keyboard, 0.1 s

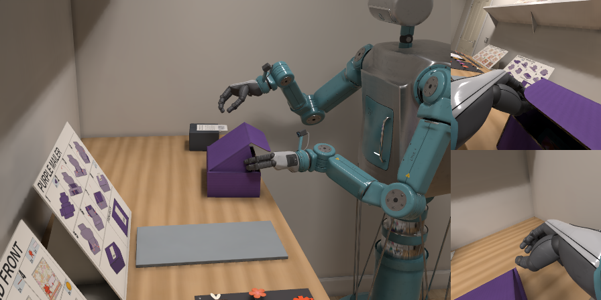R 11 425 1685, -52 61 -60, -76 -1 65, 18, tips 15 30 124, 21 63 126, 4 63 125. L 82 522 1419, -93 26 25, 33 29 90, 0, tips 16 -40 124, 21 -56 126, 4 -51 124. Base. Camera 627, 1 32 95, 100 -2 0

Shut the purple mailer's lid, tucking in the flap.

R> a4 f2 s11 q3 l2 x1
